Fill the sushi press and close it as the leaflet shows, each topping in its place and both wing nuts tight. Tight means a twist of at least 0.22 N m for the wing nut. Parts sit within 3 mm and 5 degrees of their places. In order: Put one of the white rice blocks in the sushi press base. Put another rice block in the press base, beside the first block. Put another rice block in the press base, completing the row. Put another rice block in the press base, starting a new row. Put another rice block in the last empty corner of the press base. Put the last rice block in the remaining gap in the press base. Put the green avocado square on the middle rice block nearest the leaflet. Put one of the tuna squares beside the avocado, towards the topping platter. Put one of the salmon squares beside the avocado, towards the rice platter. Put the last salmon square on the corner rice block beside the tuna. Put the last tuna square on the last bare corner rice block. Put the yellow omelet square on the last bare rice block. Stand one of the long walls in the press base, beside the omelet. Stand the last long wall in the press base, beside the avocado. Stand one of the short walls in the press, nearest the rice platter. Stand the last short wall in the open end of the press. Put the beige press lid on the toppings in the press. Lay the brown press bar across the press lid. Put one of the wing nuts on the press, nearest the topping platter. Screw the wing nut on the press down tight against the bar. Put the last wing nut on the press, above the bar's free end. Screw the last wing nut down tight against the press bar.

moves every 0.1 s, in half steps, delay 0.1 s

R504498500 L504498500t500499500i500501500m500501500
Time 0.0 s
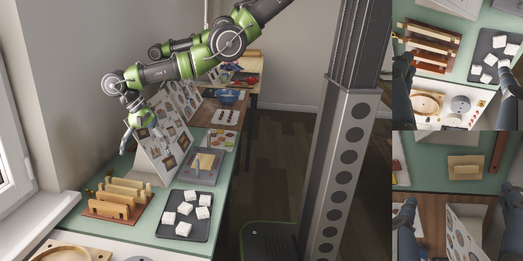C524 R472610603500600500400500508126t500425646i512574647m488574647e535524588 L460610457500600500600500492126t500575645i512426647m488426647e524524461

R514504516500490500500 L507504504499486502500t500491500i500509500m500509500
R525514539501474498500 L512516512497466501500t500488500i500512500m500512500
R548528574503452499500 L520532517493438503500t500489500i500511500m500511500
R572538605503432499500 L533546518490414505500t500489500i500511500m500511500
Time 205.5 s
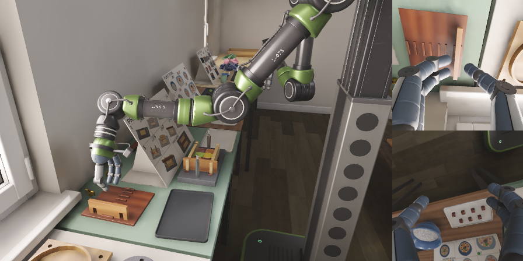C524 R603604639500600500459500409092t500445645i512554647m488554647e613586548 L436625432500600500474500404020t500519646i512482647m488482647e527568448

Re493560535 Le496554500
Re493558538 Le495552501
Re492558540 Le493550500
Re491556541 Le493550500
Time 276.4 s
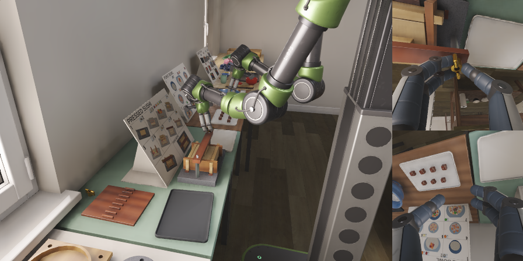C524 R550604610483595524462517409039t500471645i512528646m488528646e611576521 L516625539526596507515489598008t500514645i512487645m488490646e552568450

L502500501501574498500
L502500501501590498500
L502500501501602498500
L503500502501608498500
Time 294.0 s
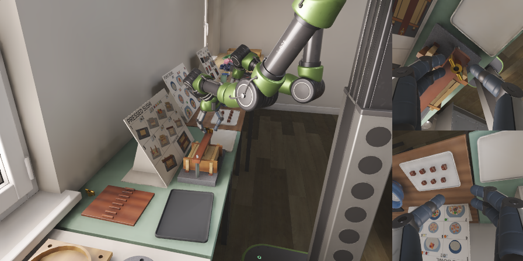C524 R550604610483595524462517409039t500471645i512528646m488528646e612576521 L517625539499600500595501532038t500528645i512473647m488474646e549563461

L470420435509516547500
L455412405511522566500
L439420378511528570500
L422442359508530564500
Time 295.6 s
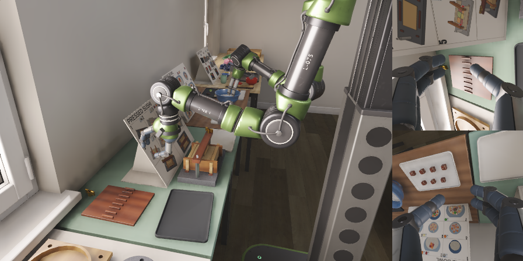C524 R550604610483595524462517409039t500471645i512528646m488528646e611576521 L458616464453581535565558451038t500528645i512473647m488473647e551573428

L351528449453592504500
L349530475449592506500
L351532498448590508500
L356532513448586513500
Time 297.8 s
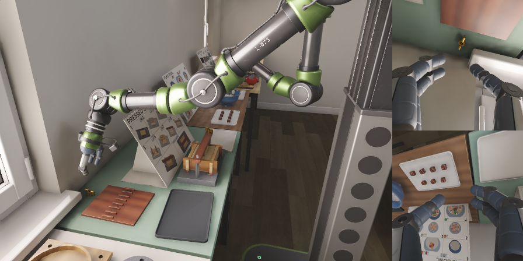C524 R550604610483595525462517409039t500471645i512528646m488528646e610582522 L412626459473594521483517403038t500528645i512473647m488473647e512555440

Re482552517 Le504556498
Re480556521 Le504558498
Re479558522 Le501558498
Re476558523 Le500558500
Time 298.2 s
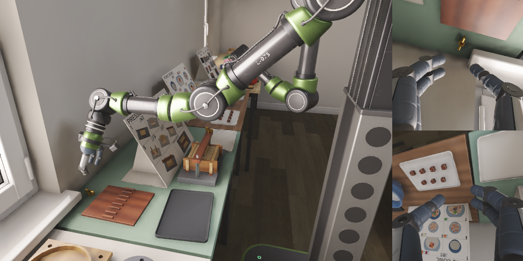C524 R550604610483595525462517409039t500471645i512528646m488528646e608591525 L412626459473594521483517403038t500528645i512473647m488473647e513564440

Re475558525 Le498556499
Re474558527 Le497554501
Re473556528 Le495552501
Re472556530 Le495550501
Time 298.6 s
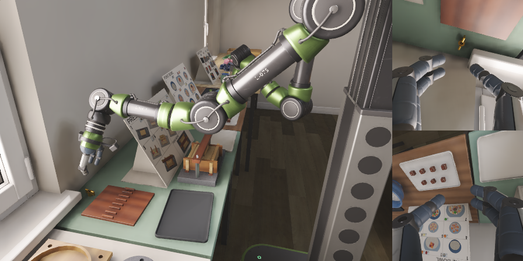C524 R550604610483595525462517409039t500471645i512528646m488528646e604600528 L412626459473594521483517403038t500528645i512473647m488473647e513574440

Re471554529 Le493550500
Re470554531 Le492548502
R503500499e469552532 Le492546502
Re471546529 Le492540502
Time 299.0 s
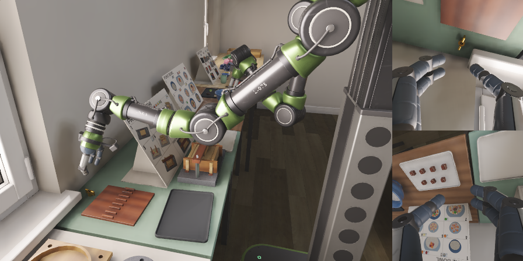C524 R550604610483595525462517409039t500471645i512528646m488528646e600609533 L412626459473594521483517403038t500528645i512473647m488473647e512582440

Re474538527 Le492534502
Re478530521 Le492526502
Re481524519 L501500498e492520502
R501500498 Le495516501
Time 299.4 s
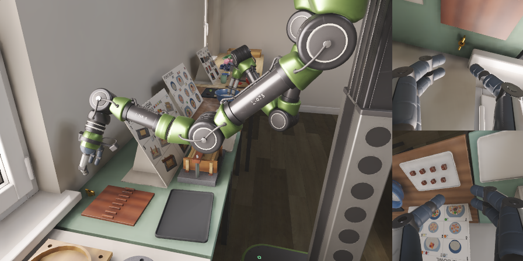C524 R550604610483595525462517409039t500471645i512528646m488528646e596614536 L412626459473594521483517403038t500528645i512473647m488473647e512587440

hold
hold
hold
hold
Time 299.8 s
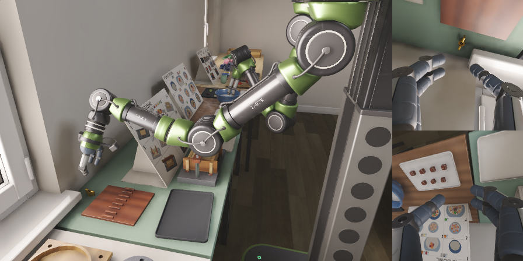C524 R550604610483595525462517409039t500471645i512528646m488528646e595616538 L412626459473594521483517403038t500528645i512473647m488473647e511588440

L498522503t500496500i500505500m500505500
L493548507
L490580513t500496500i500505500m500505500
L485596517t500496500i500505500m500505500
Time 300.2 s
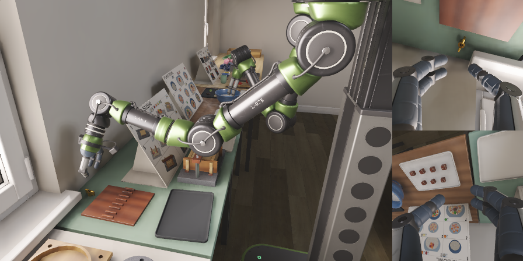C524 R550604610483595525462517409039t500471645i512528646m488528646e595616538 L410632460473594521483517403030t500525645i512477647m488477646e511588440

L486594515t500496500
L488576512502502501500t500495499i500504499m500504499
L494550506t500498500i500501500m500501500
L499530502t500495499i500504499m500504499
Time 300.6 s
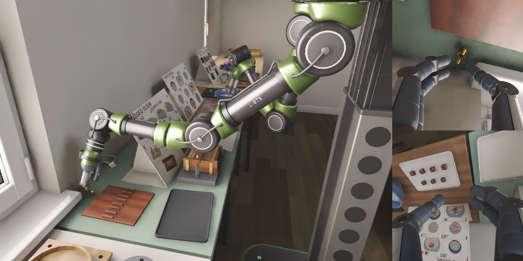C524 R550604610483595525462517409039t500471645i512528646m488528646e595616538 L408646462473594521482517403021t500520645i512481646m488481646e509586442

L502514501500500500500t500501500i500499500m500499500
Lt500501501m500499501
Li500498501
hold
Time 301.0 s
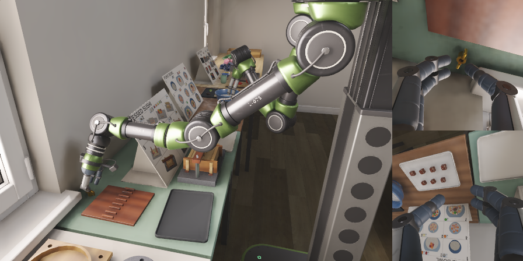C524 R550604610483595525462517409039t500471645i512528646m488528646e595616538 L408648462473594521482517403023t500520646i512481647m488481647e509585442

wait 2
L496514495500498500500
L491528495500496500500
L491538495
L496536495
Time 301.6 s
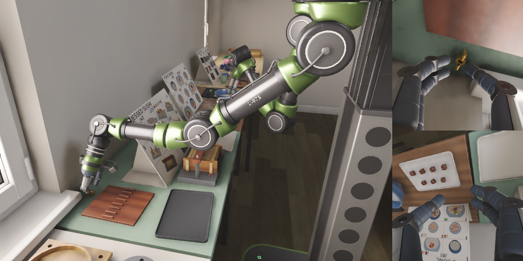C524 R550604610483595525462517409039t500471645i512528646m488528646e595616538 L407650462473594521483517403023t500520646i512480647m488481647e507583442

L499524497
hold
hold
hold
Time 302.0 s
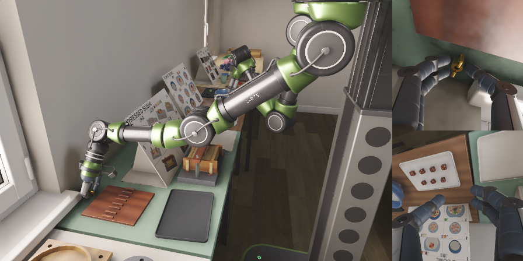C524 R550604610483595525462517409039t500471645i512528646m488528646e595616537 L406654462473594521484517403022t500520646i512481647m488481647e506582442

hold
L503504499
L503506499
hold
hold
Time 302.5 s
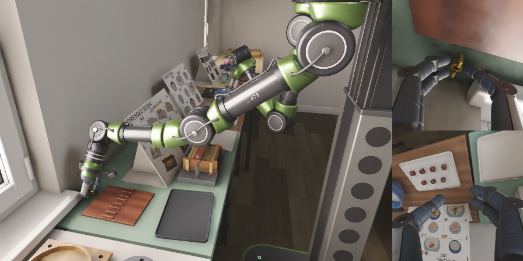C524 R550604610483595525462517409039t500471645i512528646m488528646e595616538 L406654462473594521484517403022t500519645i512481647m488481647e505581442

L504506500
Lt500501500
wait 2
L504504500t500497501i500506500m500506500
L504500500
Lt500496501i500506500m500506500
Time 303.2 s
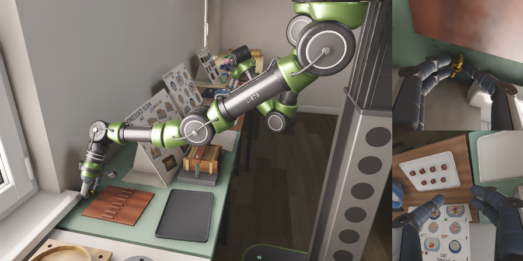C524 R550604610483595525462517409039t500471645i512528646m488528646e595616538 L406654462473594520484516403016t500518645i512484647m488484647e506582442

Lt500495500i500506499m500507499
Lt500497500i500506500m500507500
Lt500501500i500506500m500501500
Lt500496498i500502499m500504498
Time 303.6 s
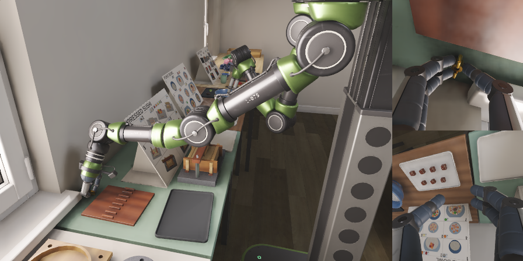C524 R550604610483595525462517409039t500471645i512528646m488528646e595616538 L406654462473594521484517403010t500516646i512489647m488487648e506582442

Lt500490496i500505497m500507496
Lt500485494i500508496m500511495
L504498498t500485494i500509496m500512495
L504486498t500490497i500506498m500509497
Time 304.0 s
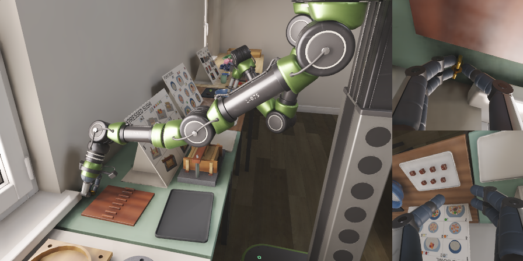C524 R550604610483595525462517409039t500471645i512528646m488528646e595616538 L406655462473594521484517403008t500514645i512490646m488488647e506582442

L508474498t500491497
L513462498
L518460497i500506497
L515470498
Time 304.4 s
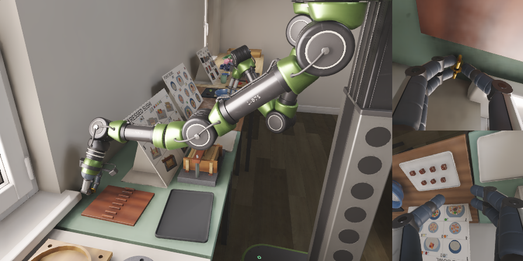C524 R550604610483595525462517409039t500471645i512528646m488528646e595616538 L408650462473594521484517403008t500514645i512489647m488488647e508585442

hold
L505492499
hold
hold
hold
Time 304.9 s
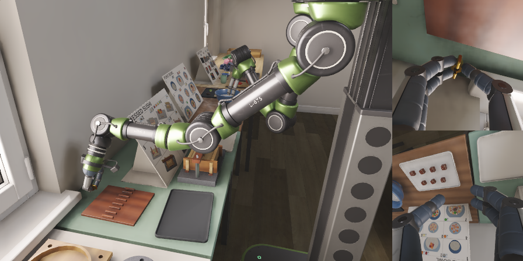C524 R550604610483595525462517409039t500471645i512528646m488528646e595616538 L409648462473594521484517403008t500514645i512489646m488488647e510586441

L527480483500504500500
L555462468500508500500
L595444452500510500500
L626432448500510500500t500490496i500507497m500511496
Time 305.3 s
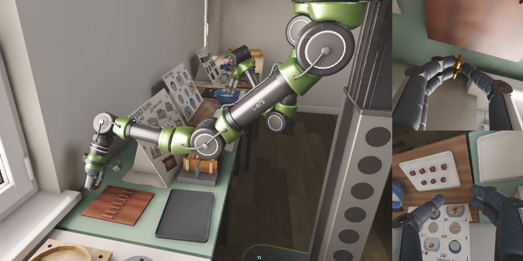C524 R550604610483595524462517409039t500471645i512528646m488528646e595616538 L415644458474594522481517403008t500514645i512489646m488488647e517594438

L651430449500510500500t500488495i500508497m500512495
L662430454t500487494i500509496
L666434458499506502500
L659436461m500513495
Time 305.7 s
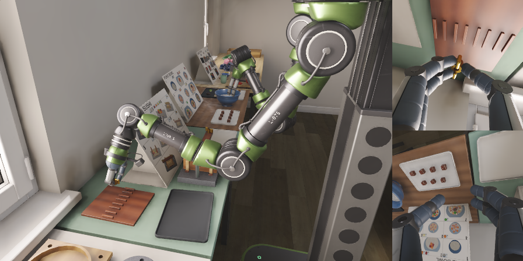C524 R550604610483595525462517409039t500471645i512528646m488528646e595616538 L439633451473594522476516404007t500513645i512490646m488488647e536607432

L636448468500504500500t500488495
L606460476
L566474484
L536486491498502499500
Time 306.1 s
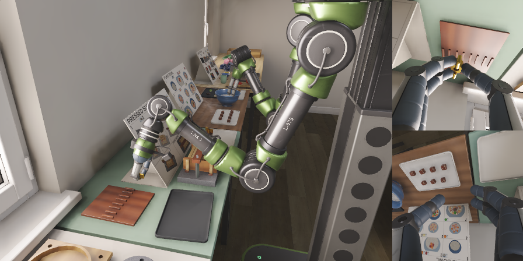C524 R550604610483595525462517409039t500471645i512528646m488528646e595616538 L458626446473594523475516405007t500513645i512490646m488488647e550613429

hold
L505498499t500492497i500506498m500510496
hold
hold
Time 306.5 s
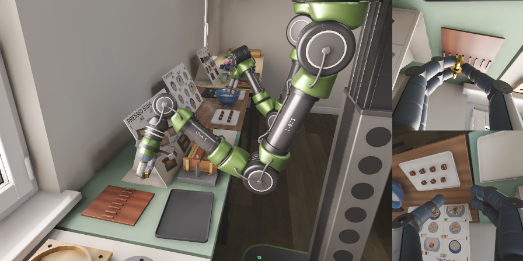C524 R550604610483595525462517409039t500471645i512528646m488528646e595616538 L459625446474594522474515405008t500514645i512490646m488488647e550613429

Li500506498
L501500498
R503500499e505494496 Le503494499
Re508488491 Le505488499
Re513482487 Le508482498
Re514478485 Le509478496
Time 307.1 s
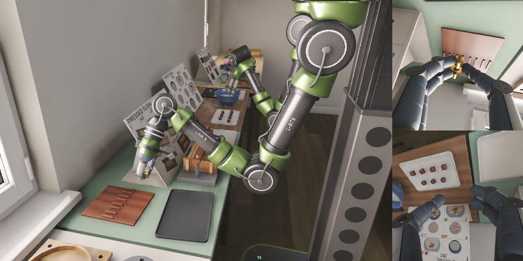C524 R550604610483596524462517409039t500471645i512528646m488528646e596614537 L459625446474594522474515405008t500514645i512489646m488488647e551612428

Re518474483 L503500499e512476496
Re520470479 Le514470497
R501500498e521466478 Le515466495
Re524460477 Le515462495
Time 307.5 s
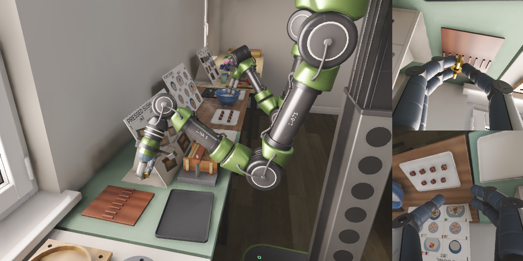C524 R550604610483595525462517409039t500471645i512528646m488528646e599610534 L459625446474594522474515405008t500514645i512489646m488488647e553607428

Re525456475 Le518458494
Re526452473 Le518454494
Re526448473 Le518452494
Re526446473 Le518450494
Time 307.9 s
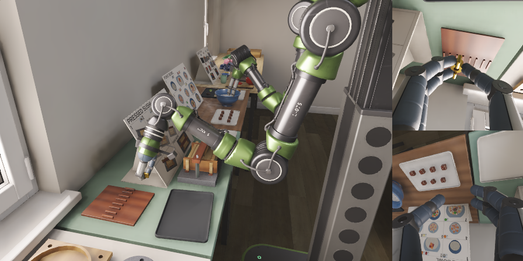C524 R550604610483596524462517409039t500471645i512528646m488528646e603602530 L459625446474594522474515405008t500514645i512489646m488488647e556600427

Re525444475 Le515448495
Re524444477 Le515446495
Re521442478 Le514446497
Re520442479 Le512446496
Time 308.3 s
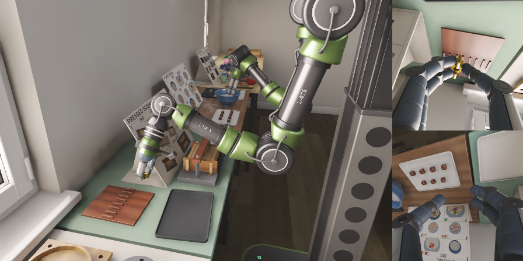C524 R550604610483596524462517409039t500471645i512528646m488528646e607594526 L459625446474594522474515405008t500514645i512489646m488488647e559592426

Re519442481 Le511446497
Re518442483 Le509446496
Re517442484 Le508446498
Re514442485 Le507444497
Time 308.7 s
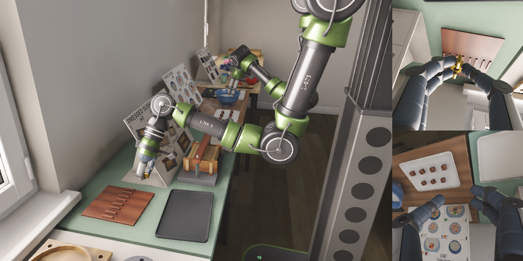C524 R550604610483596524462517409039t500471645i512528646m488528646e610584523 L459625446474594522474515405008t500514645i512489646m488488647e560583426

Re514442485 Le505444499
Re513442487 Le504444498
Re512442488 Le503444499
Re511442490 Le501444498
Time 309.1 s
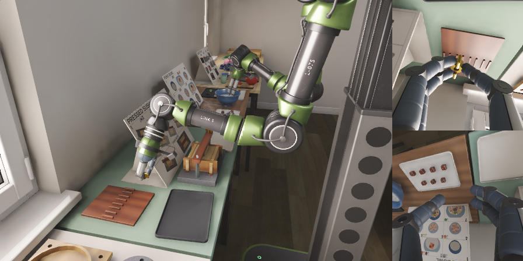C524 R550604610483596524462517409039t500471645i512528646m488528646e612575521 L459625446474594522474515405008t500514645i512489646m488488647e561574425

Re508442491 Le500444500
Re507442493 Le498444499
R503498499e506446494 Le497448501
Re505454496 Le497454501
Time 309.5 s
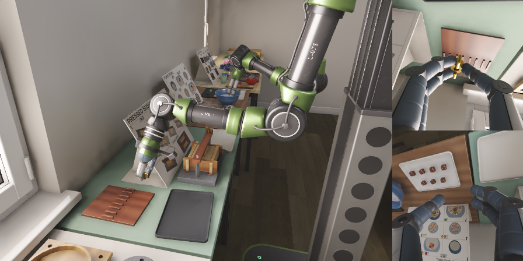C524 R550604610483595524462517409039t500471645i512528646m488528646e613566520 L459626446474594522474516405008t500514645i512489646m488488647e561565425

Re504462498 L501496498e497462501
Re502470497 Le497470501
hold
Re501482498 Le497482501
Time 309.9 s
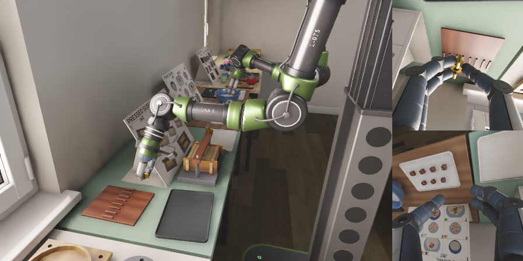C524 R550604610483595524462517409039t500471645i512528646m488528646e613561519 L459625446474594522474516405008t500514645i512489646m488488647e561560425

R501496498
L503496499
hold
R503498499
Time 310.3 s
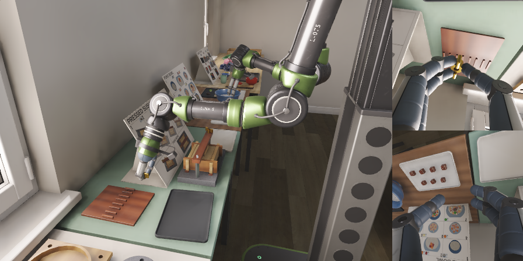C524 R550604610483595525462517409039t500471645i512528646m488528646e613559519 L459625446474594522474515405008t500514645i512489646m488488647e561559425

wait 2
L526490518
L553482540500502500500
L589472566500504500500
L614464586
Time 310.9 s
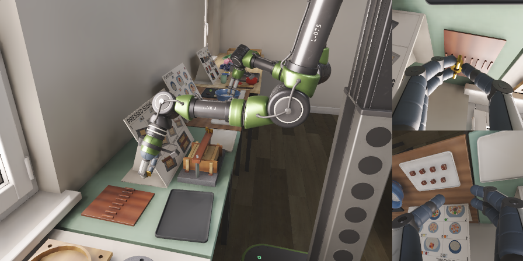C524 R550604610483595525462517409039t500471645i512528646m488528646e613559519 L464624450474594522474515405008t500514645i512490646m488488647e566559425

L633464600499506502500m500511495
L643472608t500490497i500508497m500512495
L643486608500506500500t500489495i500509496m500513494
L636500607500506500500t500487495
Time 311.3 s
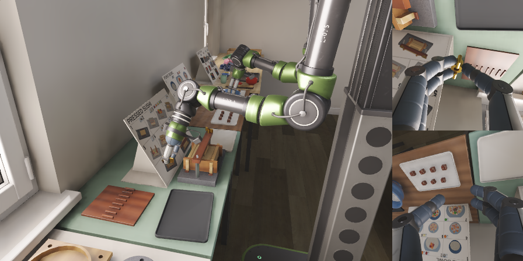C524 R550604610483595525462517409039t500471645i512528646m488528646e613559519 L484619466473594522471514405008t500514645i512490646m488488647e576560421

L615508591
L590512571
L556514543
L529514522
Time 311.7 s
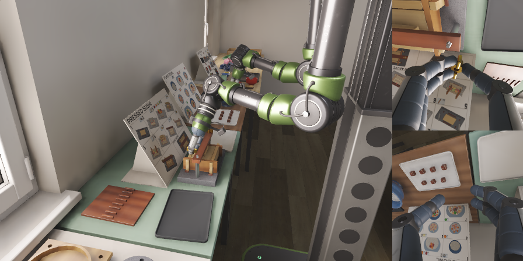C524 R550604610483595524462517409039t500471645i512528646m488528646e613559519 L501620480473594522469513406007t500514645i512490646m488488646e578560419

L512512507t500490496i500506497m500511495
L506510501t500492497i500505498m500509496
hold
L503502499
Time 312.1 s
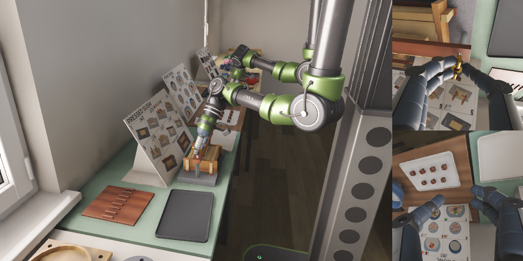C524 R550604610483595524462517409039t500471645i512528646m488528646e613559519 L504622482474594522469514406008t500514645i512490646m488488646e577560419

Li500505498
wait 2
L503500499498500499500
L503504499495500497500
L503508499
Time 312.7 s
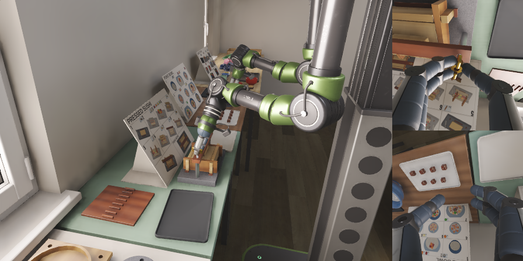C524 R550604610483595524462517409039t500471645i512528646m488528646e613559519 L504623482474594522469514406008t500514645i512490646m488488646e577560419

L503510499
L503512499
L501512498
hold
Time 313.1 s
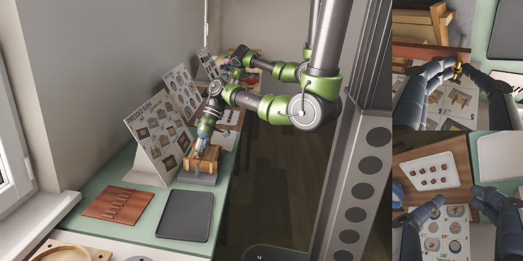C524 R550604610483595524462517409039t500471645i512528646m488528646e613559519 L504624482475595520469512406008t500514645i512490646m488488646e576560420

hold
hold
Lt500490496m500510496
hold
hold
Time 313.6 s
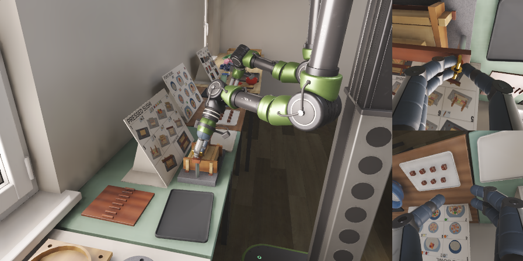C524 R550604610483595524462517409039t500471645i512528646m488528646e613559519 L504625482475595520469512406007t500514645i512490646m488488646e576560420

L501500498500524500500i500505498m500511496
L499500497500548500500t500489496
L500500496500574500500i500506498
L499500495500590500500t500487495i500507498m500512495
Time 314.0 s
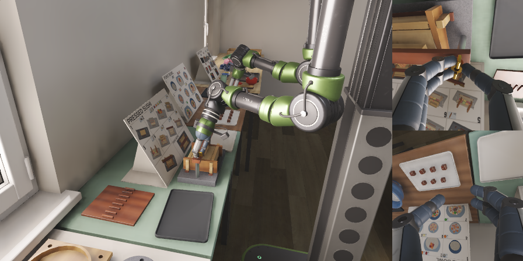C524 R550604610483595524462517409039t500471645i512528646m488528646e613559519 L504625482480595525451513414007t500514645i512491646m488489646e578560418

L498498496500602500500
L498500496501608503500
L497500498501610503500
L497500498501606503500
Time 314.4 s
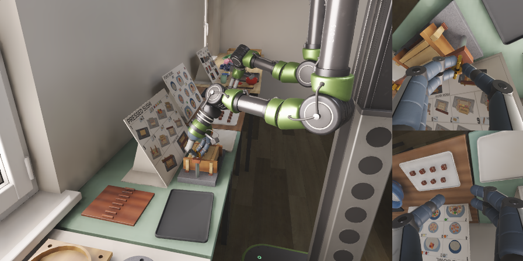C524 R550604610483595525462517409039t500471645i512528646m488528646e613559519 L503625482498595532412513454007t500514645i512491646m488489646e583560414

L497498498501598503500
L498498499502584504500
L498500499502558504500
hold
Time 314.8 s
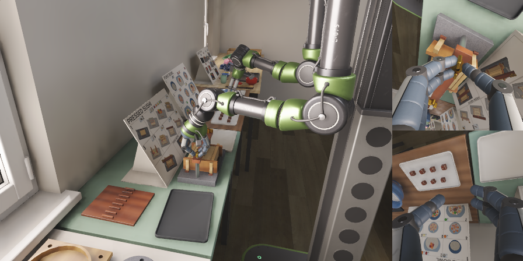C524 R550604610483595524462517409039t500471645i512528646m488528646e613559519 L503625482512595530401513499007t500514645i512491646m488489646e583560415

L501498498502514501500
hold
hold
hold
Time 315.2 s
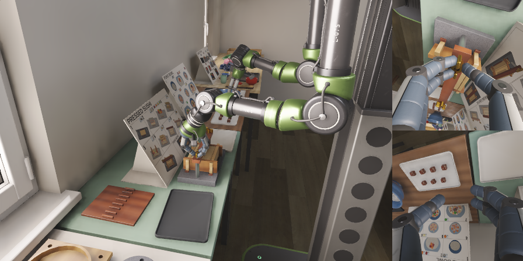C524 R550604610483595524462517409039t500471645i512528646m488528646e613559519 L503625482513595529401512505007t500514645i512491646m488489646e583560416

L503500499t500490496i500505498m500509496
Lt500497499i500502499m500503499
Lt500501500i500499500m500499500
Lt500502500i500498500m500498500
Lt500503500i500497500m500497500
Lt500504500i500495500m500496500
Lt500513500i500484501m500486500
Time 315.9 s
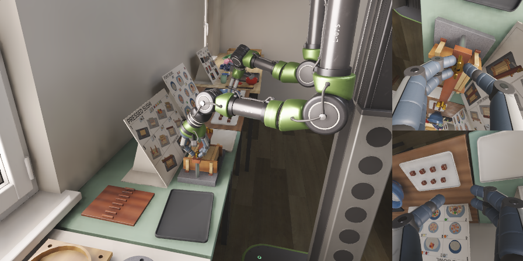C524 R550604610483595524462517409039t500471645i512528646m488528646e613559519 L503625482513595529401512505014t500518646i512488646m488485647e583560416

Lt500519500i500478501m500480500
L501498498t500517500i500479500m500481500
hold
Lt500504500
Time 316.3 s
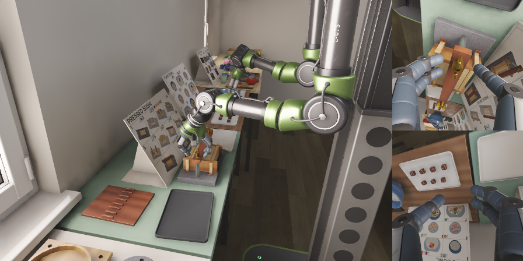C524 R550604610483595524462517409039t500471645i512528646m488528646e613559519 L503625482513595529401512505053t500536646i512466647m488466647e583560416

hold
Li500499500
hold
L503498499499500502500
L504498500493502503500
L507498500490506505500
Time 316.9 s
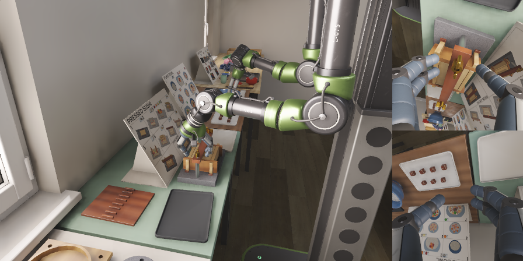C524 R550604610483595524462517409039t500471645i512528646m488528646e613559519 L503625482513595529401512505057t500538646i512464646m488464647e583560416

L510498499484508507500
L512498500483510508500
L513496501479510511500
L515496502476512513500
